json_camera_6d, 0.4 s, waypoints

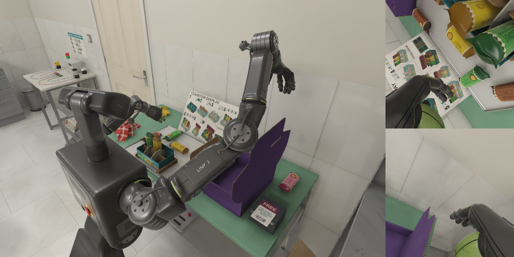R 297 -131 846, 3 84 54, 82 -33 47, 96, tips 15 -12 123, 21 106 124, 4 106 125, -13 107 122, -28 104 102. L -232 -72 1425, -5 2 100, -88 -47 -3, 65, tips 15 -7 125, 24 -87 125, 6 -87 125, -10 -41 66, -22 -39 59. Base. Camera 1732, -2 -84 -54
{"right": {"position": [0.297, -0.131, 0.846], "rotation": [-0.571, -0.429, 0.700, 0.820, -0.325, 0.470], "gripper": 0.096, "thumb": [0.015, -0.012, 0.123], "index": [0.021, 0.106, 0.124], "middle": [0.004, 0.106, 0.125], "ring": [-0.013, 0.107, 0.122], "little": [-0.028, 0.104, 0.102]}, "left": {"position": [-0.232, -0.072, 1.425], "rotation": [-0.469, 0.882, -0.045, -0.882, -0.471, -0.033], "gripper": 0.065, "thumb": [0.015, -0.007, 0.125], "index": [0.024, -0.087, 0.125], "middle": [0.006, -0.087, 0.125], "ring": [-0.010, -0.041, 0.066], "little": [-0.022, -0.039, 0.059]}, "base": [0.000, 0.000, 0.000]}

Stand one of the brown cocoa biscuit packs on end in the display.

{"right": {"position": [0.297, -0.131, 0.845], "rotation": [-0.572, -0.429, 0.699, 0.820, -0.325, 0.471], "gripper": 0.096, "thumb": [0.015, -0.012, 0.123], "index": [0.021, 0.106, 0.124], "middle": [0.004, 0.106, 0.125], "ring": [-0.013, 0.107, 0.122], "little": [-0.028, 0.104, 0.102]}, "left": {"position": [-0.242, -0.043, 1.480], "rotation": [-0.672, 0.672, -0.313, -0.717, -0.695, 0.049], "gripper": 0.065, "thumb": [0.015, -0.007, 0.125], "index": [0.024, -0.087, 0.125], "middle": [0.006, -0.088, 0.125], "ring": [-0.010, -0.040, 0.066], "little": [-0.022, -0.039, 0.059]}, "base": [0.000, 0.000, 0.000]}
